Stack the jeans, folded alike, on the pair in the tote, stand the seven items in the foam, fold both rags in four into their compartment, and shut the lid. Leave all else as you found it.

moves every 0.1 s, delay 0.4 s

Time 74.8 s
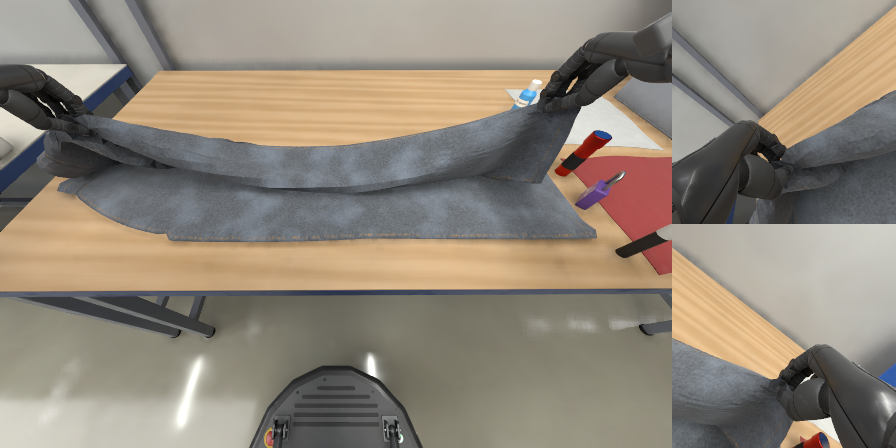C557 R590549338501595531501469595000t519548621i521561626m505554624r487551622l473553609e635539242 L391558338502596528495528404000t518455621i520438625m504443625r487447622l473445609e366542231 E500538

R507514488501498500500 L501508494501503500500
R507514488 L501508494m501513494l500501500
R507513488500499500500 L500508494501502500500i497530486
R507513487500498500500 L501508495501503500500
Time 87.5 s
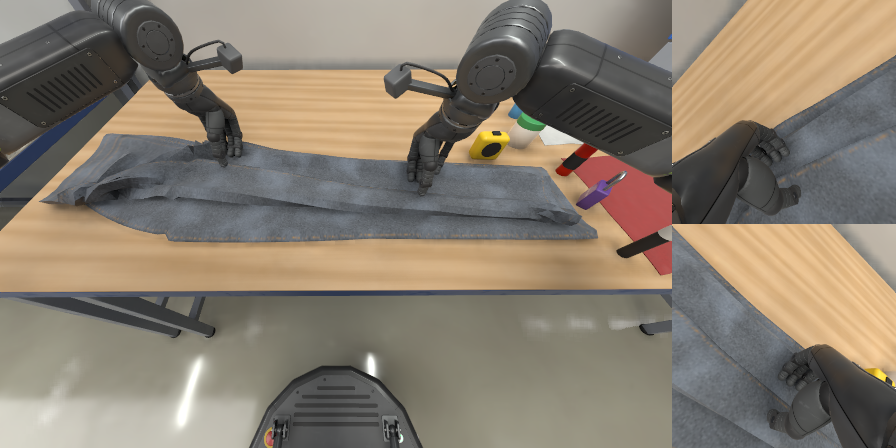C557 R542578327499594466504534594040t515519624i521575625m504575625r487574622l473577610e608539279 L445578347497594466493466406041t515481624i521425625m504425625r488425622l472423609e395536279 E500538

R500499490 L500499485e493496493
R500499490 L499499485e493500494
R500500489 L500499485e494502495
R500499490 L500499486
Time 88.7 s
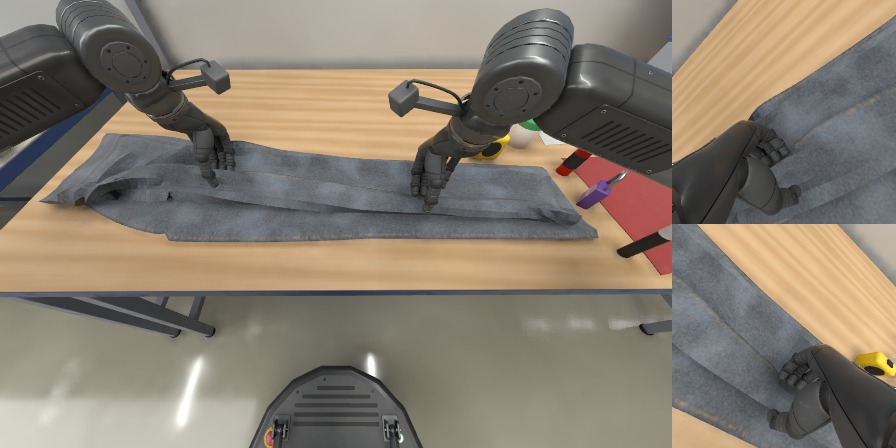C557 R542578316499594466504534594040t515519624i521575625m504575625r487574622l473577610e612539276 L444578332497594466493466406041t515481624i521425625m504425625r488425622l472423609e387536271 E500538

R501499491499500500500 L500498487500501500500
R500499492 L500498489
R500499494 L500499492
R500500495 L500499494
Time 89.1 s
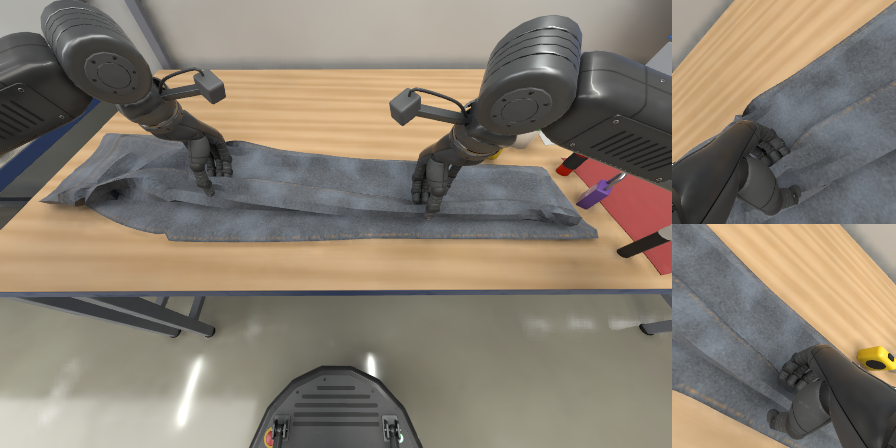C557 R542578313499594466504534594040t515519624i521575625m504575625r487574622l473577610e613539275 L444578326497594466493466406041t515481624i521425625m504425625r488425622l472423609e384536268 E500538

hold
hold
hold
Ri499500500
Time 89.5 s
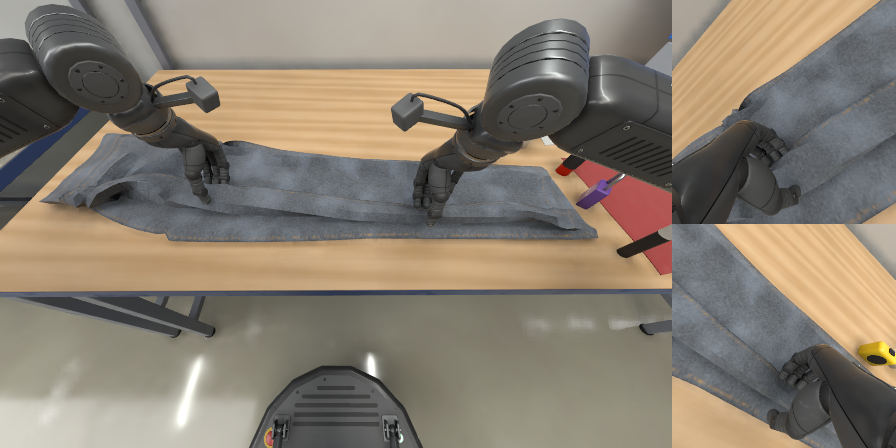C557 R542578310499594465504535594040t515519624i521574625m504575625r487574622l473577610e614539274 L444578322497594466492466406041t515481624i521425625m504425625r488425622l472423609e382537266 E500538

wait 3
R500499498 L500499497
R501498496 L500499495
R501498494501500500500 L500499491
R501499493 L500498489501500500500
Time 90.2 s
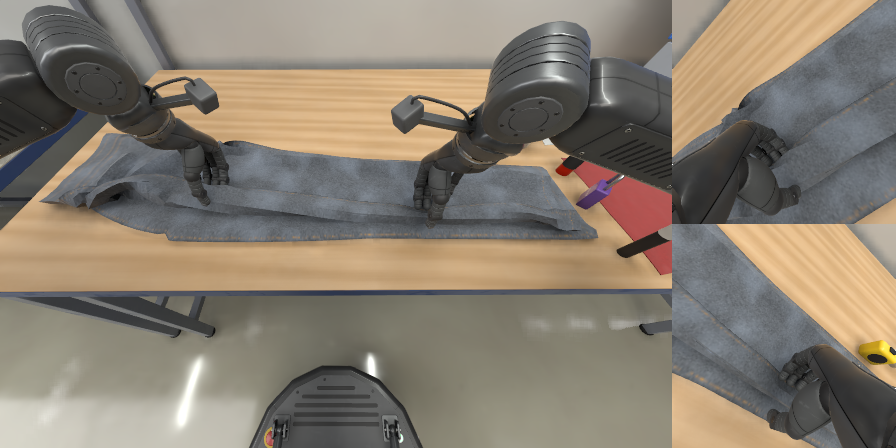C557 R542578309499594465504535594040t515519624i521574625m504575625r487574622l473577610e614539274 L444578321497594466492466406041t515481624i521425625m504425625r488425622l472423609e382537266 E500538

R500499491501500500500 L499498487
R500498491501501500500 L499498485501500500500
R500498490 L499499484501500500500e494499491
R501498490502500500500 L499498484e495496491
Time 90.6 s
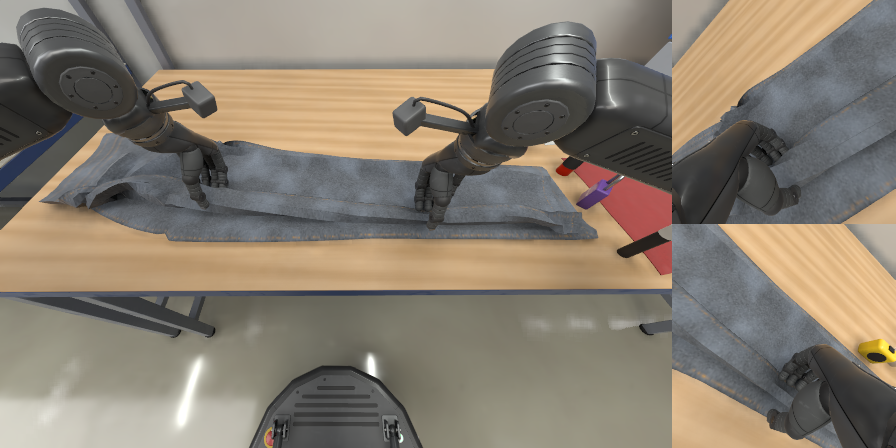C557 R542578308499594466504534594041t515519624i521575625m504575625r487574622l473577610e615539274 L444578319497594466492466406041t515481624i521425625m504425625r488425622l472423609e381537265 E500538

R501499490 L499498484501499500500e494499491
R500499491e503498497 L500498484e494501493
R500499492501500500500 L500499485501500500500
R500497491 L499497485
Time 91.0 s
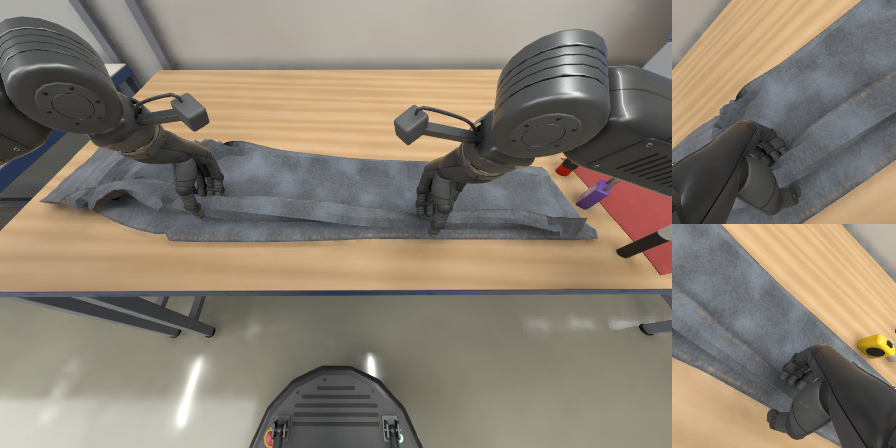C557 R542578305498594467505533594041t515519624i521575625m504575625r487574622l473577610e616539273 L444578314497595467492467406041t515481624i521425625m504425625r488425622l472423609e379537261 E500538

R501499490501500500500 L499498483502500500500
R500498491 L499498483
R500498492501500500500 L499498482502500500500
R500498491501500500500 L499498483502500500500
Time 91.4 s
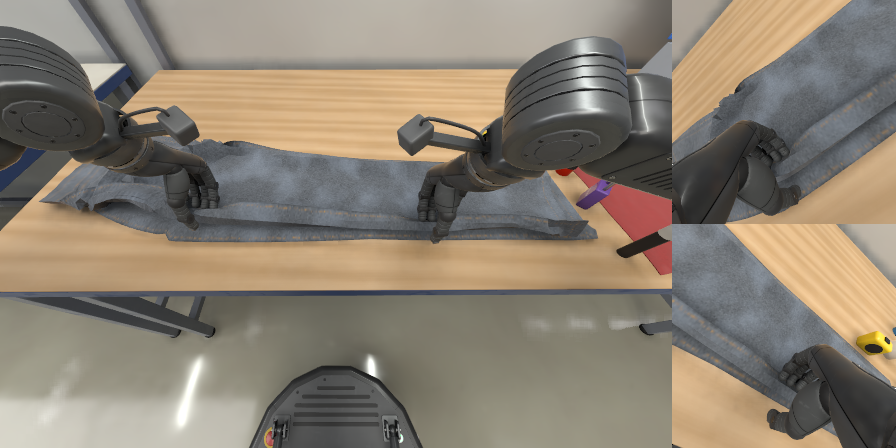C557 R542578301499595469504531595040t515519624i521574625m504575625r487574622l473577610e617538271 L443578308497595469493469405041t515481624i521425625m504425625r488425622l472423609e376537258 E500538

R500498491501500500500 L499498483502500500500
R500498491501500500500 L499498484502500500500
R500497492502500500500 L500498485502500499500
R500497493 L500498487502500499500
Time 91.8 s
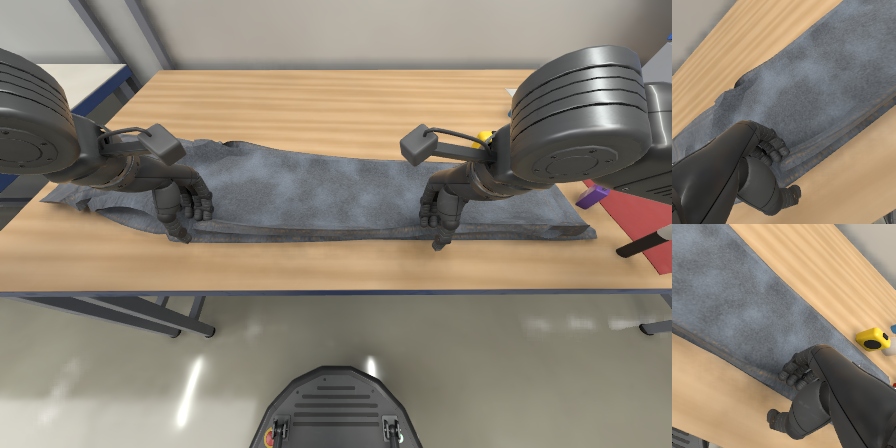C557 R542578299499595470504530595040t515519624i520574625m504575625r487574622l473577610e618538271 L443578302497596471493471404040t515481624i521425625m504426625r488425622l472423609e374538253 E500538

R501495493501500500500 L500496489502500500500
R501494494501500500500 L500493490503500500500
R501491494 L500490491
R500488494501500500500 L500488491502500500500
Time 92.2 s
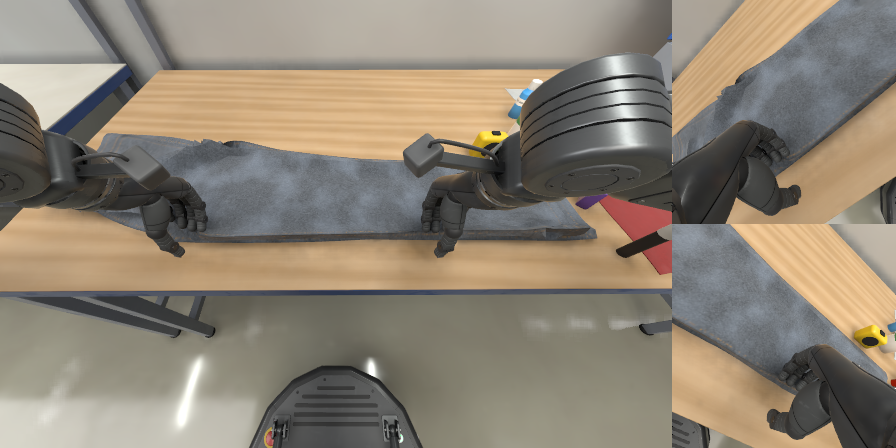C557 R542577295499596473504527596040t515519624i520574625m504575625r487574622l473577610e618538270 L442577295498597475493475403040t515481624i521425625m504426625r488425622l472423609e372538249 E500538

R500485494501500500500 L500485492502500500500
R500484495501500500500 L500483493503500500500
R500484495501500500500 L501484495
R500485496501500500500 L501485496502500500500
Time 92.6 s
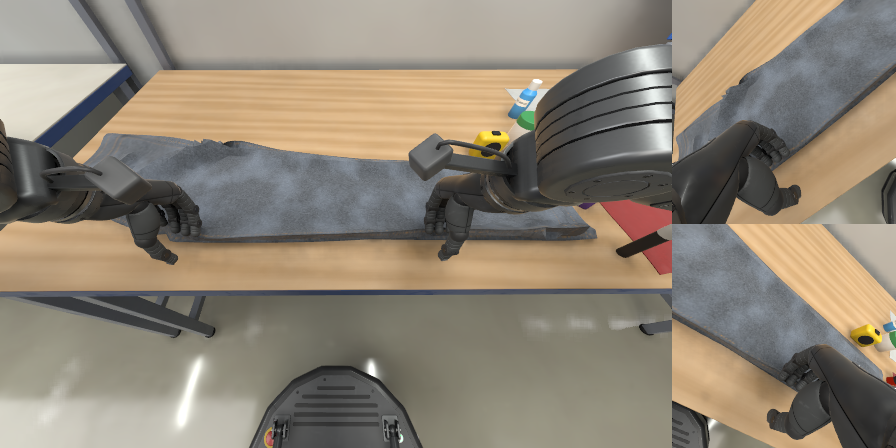C557 R542574293499596474504526596040t515519624i520574625m504575625r487574622l473577610e619536269 L442574292498598478493478403040t515481624i521425625m504426625r488425622l472423609e370538246 E500538

R500489497 L501489497
R500492498 L500492498
L500495499
R501498499
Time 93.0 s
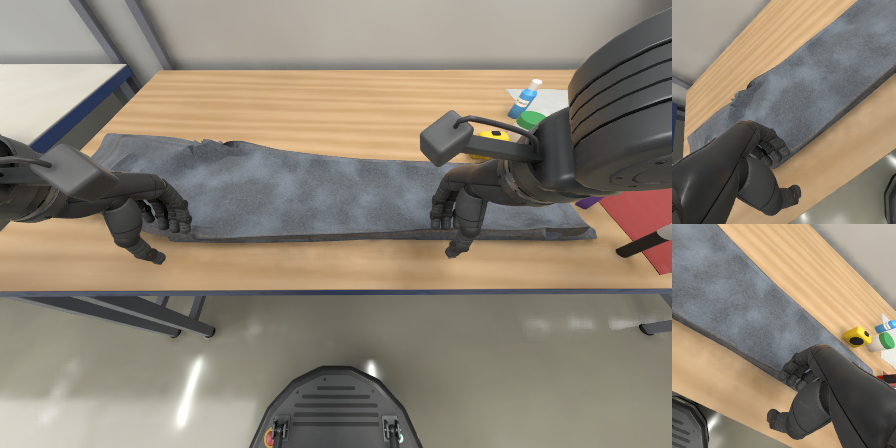C557 R542568291499597475504525597040t515519624i520574625m504575625r487574622l473577610e618533269 L442569290498598482493481402040t515481624i521425625m504426625r488425622l472423609e370537245 E500538

hold
hold
R500499499
B502497500
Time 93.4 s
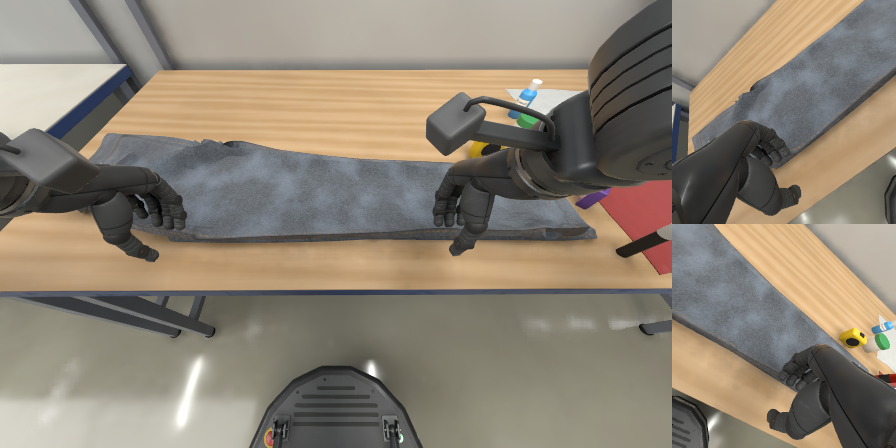C557 R542566291499597476504524597040t515519624i520574625m504575625r487574622l473577610e618532269 L442566289498598482493482402040t515481624i521425625m504426625r488425622l472423609e370536245 E500538

R500499499501500500500 B510488500
B520475499
B528463499
B533456499
B534456499
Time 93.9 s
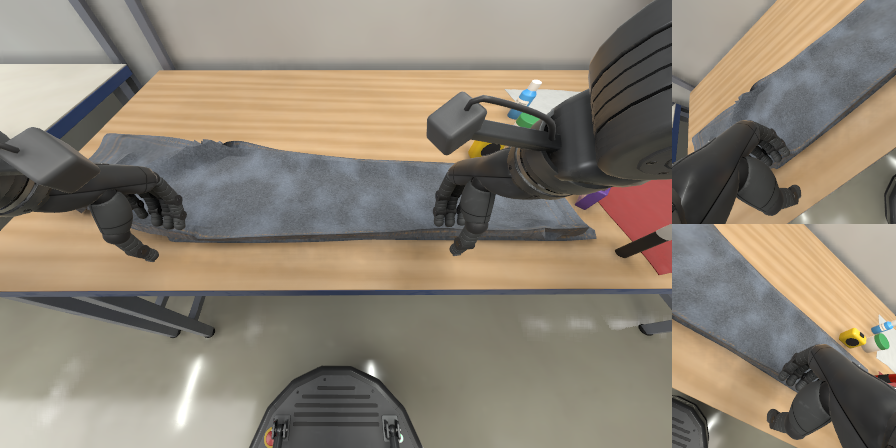C557 R542566291499597476504524597040t515519624i520574625m504575625r487574622l473577610e618532269 L442566289499598482493482402040t515481624i521425625m504426625r488425622l472423609e370536245 E500538

B530462499
B522471499
L497499496501500499500 B512484500
hold
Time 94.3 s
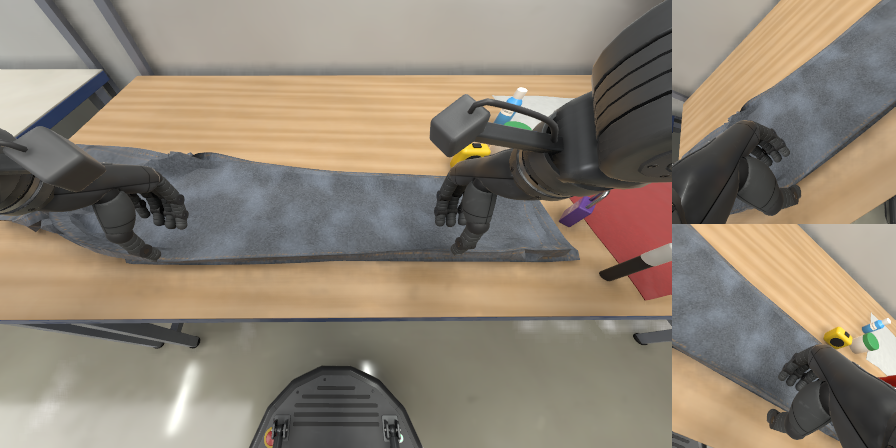C557 R542566291498597476504524597040t515519624i520574625m504575625r487574622l473577610e616532267 L442566289498598482493482402040t515481624i521425625m504426625r488425622l472423609e368535244 E500538

hold
hold
hold
hold
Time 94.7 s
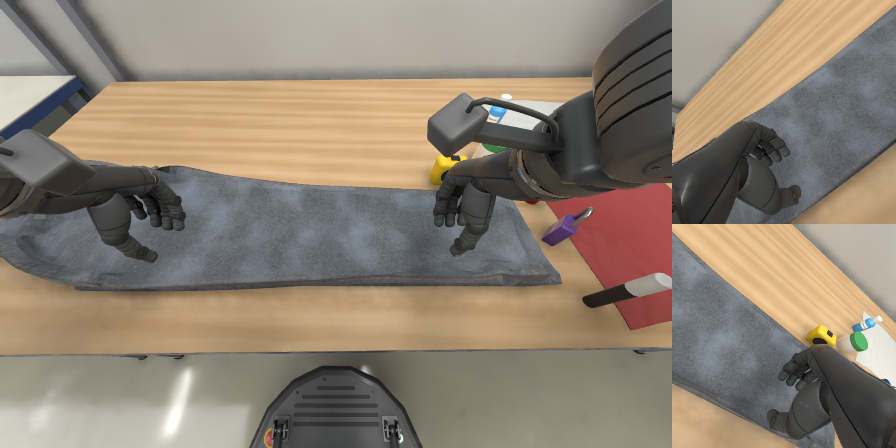C557 R541566290498597476504524597040t515519624i520574625m504575625r487574622l473577610e616531268 L442566288498598482493482402040t515481624i521425625m504426625r488425622l472423609e369535243 E500538

hold
hold
hold
hold
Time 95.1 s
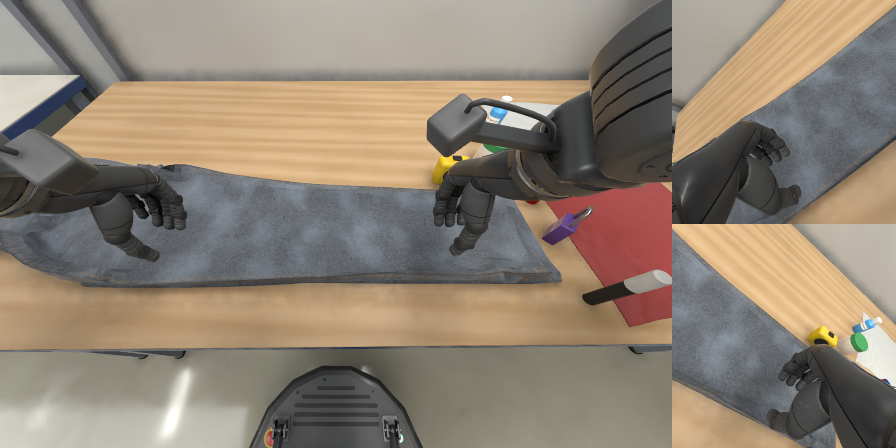C557 R542566291499597476504524597040t515519624i520574625m504575625r487574622l473577610e618532269 L442566289499598483493483402040t515481624i521425625m504426625r488425622l472423609e370536245 E500538

hold
R504495499501501500500t500498500i501503500m500502500r500503500l500502500 L504496500501502500500t500502500i500498500m500498500r500498500l500497500
R507490498502501500500t500492500i501508500m500508500r500509500l500507500 L507493501501504500500t500508500i500492500m500492500r500492500l500492500
R512484498504502499500t500487500i500513500m500513500r500514500l500513499 L512488501502507499500t500513500i500487500m500487500r500487500l500487500
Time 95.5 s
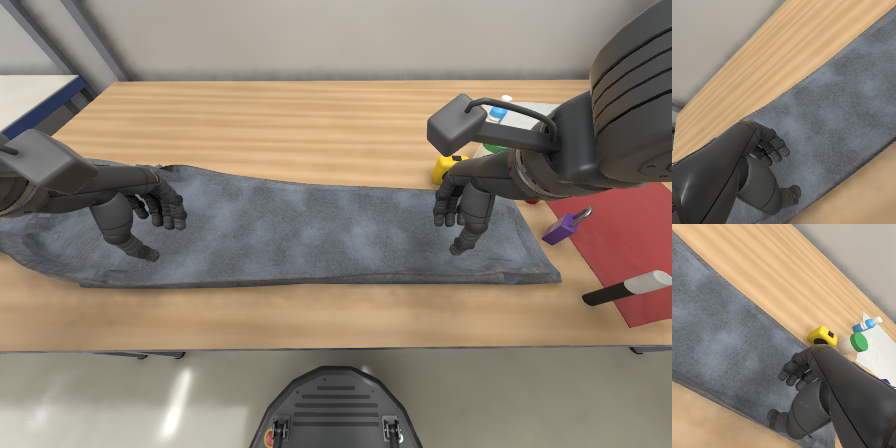C557 R542566291499597476504524597040t515519624i520574625m504575625r487574622l473577610e618532269 L442566289499598483493483402040t515481624i521425625m504426625r488425622l472423609e370536245 E500538

R516481498505503499500t500483500i500516500m500516500r500516500l500515497e510489484 L517485502503510499500t500517500i500484500m500484500r500484500l500486498
R520476498506504499500 L522482503503512499500m500488500
R523474497507505499500e514489476 L525481503503513499500l500496498
R525474498507505499500l500501500e514492476 L527481504504514498500i500498500
R525474498507505499500l500499501 L528481504504514498500
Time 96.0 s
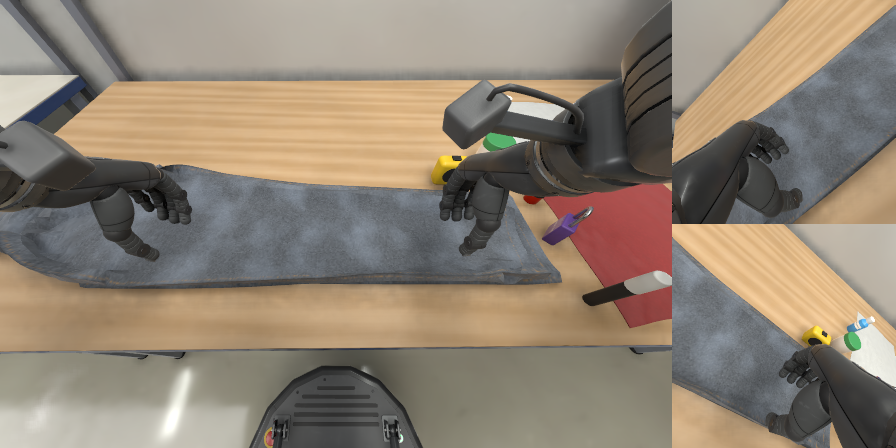C557 R544563291499598479506521598054t515512625i521582626m504582625r487582622l472585610e619531267 L445564290498599484487484402054t515487625i521418625m504418625r488418622l472415609e371535246 E500538

R525476498507505499500l500500501e512495476 L528483504504514498500
R525478497508505498500e513496475 L529485504504514498500
R525481497508505498500e511500478 L530488503504514498500
R526483497507505499500e511506479 L531490503504514498500
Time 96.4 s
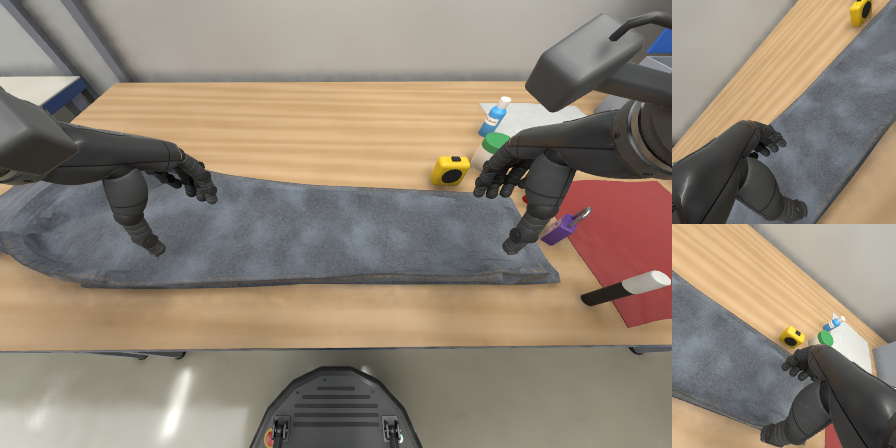C557 R553553291499599488513512599078t515500624i521593626m504593625r487593622l472595607e625526258 L454557292498599489469489405078t515500624i521407625m504407625r488407622l473409608e375531254 E500538

R526487498507505499500l500502499e510508480 L532492504503513498500
R526489499507505499500 L533494504503513499500
R526491498506505498500 L534496504503514499500
R528494498504506498500 L535499504502514499500
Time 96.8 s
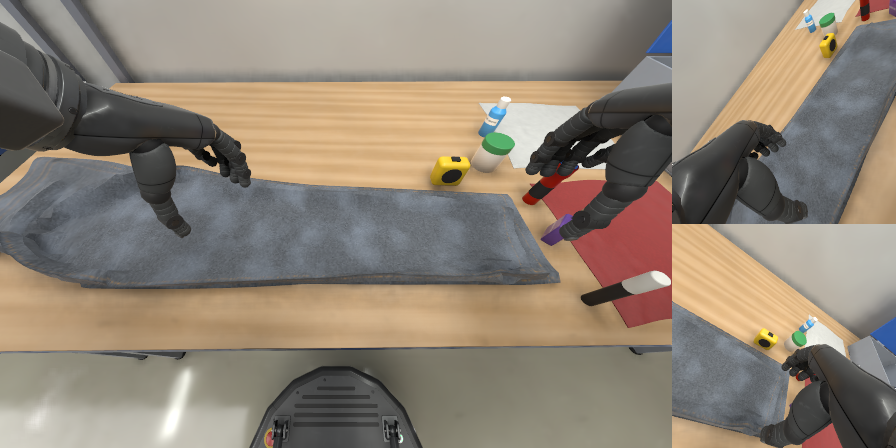C557 R564545291500600499520501598078t515500624i521593626m504593625r487593622l473593608e630526248 L466551294498600495451495413079t515500624i521407625m504407625r488407622l473409608e381527262 E500538

R529495499503506498500 L537500504501514499500
R530495500503506499500 L540500505500513499500e529495523
R531496499503506499500 L542500505500513499500
R532495499503506498500 L544500505500514500500
